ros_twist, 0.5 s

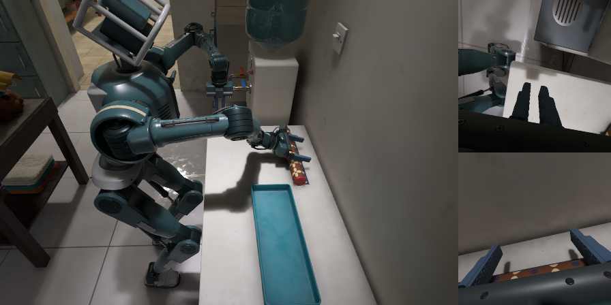R 643 -10 49, 95 -2 -31, -2 -100 0, 110. L 313 219 105, 1 0 -100, 100 -1 1, 15. Base. Camera 312 -829 752, 3 75 -66, 100 -4 0

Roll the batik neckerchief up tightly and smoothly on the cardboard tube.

right_twist: {linear: {x: -0.075, y: 0.001, z: 0.015}, angular: {x: 0.00, y: 0.00, z: 0.00}}
right_gripper: {position: 0.110}
left_twist: {linear: {x: 0.000, y: 0.000, z: 0.000}, angular: {x: 0.00, y: 0.00, z: 0.00}}
left_gripper: {position: 0.015}
cmd_vel: {linear: {x: 0.000, y: 0.000}, angular: {z: 0.000}}
